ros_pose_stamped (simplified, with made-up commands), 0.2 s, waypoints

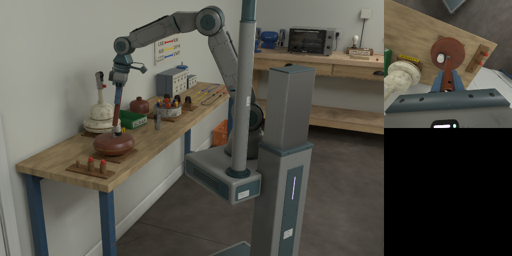R 423 382 243, 9 14 -99, -85 53 0, 21. Base. Camera -1016 1000 667, 78 -53 -33, -56 -83 2
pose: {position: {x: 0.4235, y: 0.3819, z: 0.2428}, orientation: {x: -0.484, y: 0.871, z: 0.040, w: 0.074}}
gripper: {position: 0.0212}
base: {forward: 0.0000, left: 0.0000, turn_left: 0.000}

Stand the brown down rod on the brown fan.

pose: {position: {x: 0.4257, y: 0.3850, z: 0.2356}, orientation: {x: -0.480, y: 0.873, z: 0.039, w: 0.074}}
gripper: {position: 0.0000}
